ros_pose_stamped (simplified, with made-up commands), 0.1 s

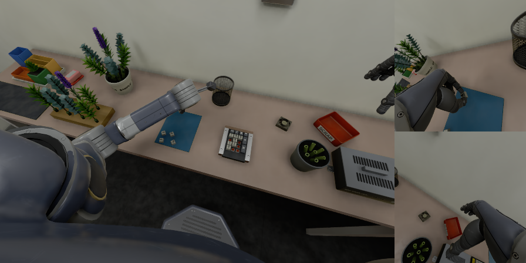R 516 -314 1164, 0 0 -100, 100 0 0, 96, tips 15 -12 123, 21 106 124, 4 106 125, -13 107 122, -28 104 102. L 505 222 910, 2 2 -100, -71 -70 -2, 4, tips 15 -33 124, 16 -59 125, 6 -44 70, -10 -41 62, -22 -40 56. Base. Head 17 59. Camera 99 19 1468, 49 15 -86, 30 -95 0
right_pose: {position: {x: 0.5164, y: -0.3138, z: 1.1639}, orientation: {x: -0.707, y: -0.707, z: 0.000, w: 0.001}}
right_gripper: {position: 0.0960}
right_thumb: {thumb_x: 0.0149, thumb_y: -0.0120, thumb_z: 0.1231}
right_index: {index_x: 0.0211, index_y: 0.1056, index_z: 0.1242}
right_middle: {middle_x: 0.0039, middle_y: 0.1063, middle_z: 0.1253}
right_ring: {ring_x: -0.0126, ring_y: 0.1067, ring_z: 0.1216}
right_little: {little_x: -0.0282, little_y: 0.1043, little_z: 0.1022}
left_pose: {position: {x: 0.5046, y: 0.2217, z: 0.9103}, orientation: {x: -0.922, y: 0.388, z: -0.004, w: 0.011}}
left_gripper: {position: 0.0036}
left_thumb: {thumb_x: 0.0148, thumb_y: -0.0329, thumb_z: 0.1242}
left_index: {index_x: 0.0157, index_y: -0.0588, index_z: 0.1253}
left_middle: {middle_x: 0.0062, middle_y: -0.0442, middle_z: 0.0703}
left_ring: {ring_x: -0.0098, ring_y: -0.0411, ring_z: 0.0619}
left_little: {little_x: -0.0215, little_y: -0.0402, little_z: 0.0559}
base: {forward: 0.0000, left: 0.0000, turn_left: 0.000}
head: {pan: 0.303, tilt: 1.026}

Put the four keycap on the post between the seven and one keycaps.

right_pose: {position: {x: 0.5167, y: -0.3137, z: 1.1639}, orientation: {x: -0.707, y: -0.707, z: 0.000, w: 0.002}}
left_pose: {position: {x: 0.4967, y: 0.1963, z: 0.9168}, orientation: {x: -0.865, y: 0.501, z: -0.008, w: 0.013}}
left_gripper: {position: 0.0000}
left_thumb: {thumb_x: 0.0152, thumb_y: -0.0371, thumb_z: 0.1228}
left_index: {index_x: 0.0158, index_y: -0.0552, index_z: 0.1242}
left_middle: {middle_x: 0.0061, middle_y: -0.0440, middle_z: 0.0700}
left_ring: {ring_x: -0.0098, ring_y: -0.0413, ring_z: 0.0618}
left_little: {little_x: -0.0213, little_y: -0.0402, little_z: 0.0558}
base: {forward: 0.0001, left: 0.0000, turn_left: 0.000}
head: {pan: 0.302, tilt: 1.025}
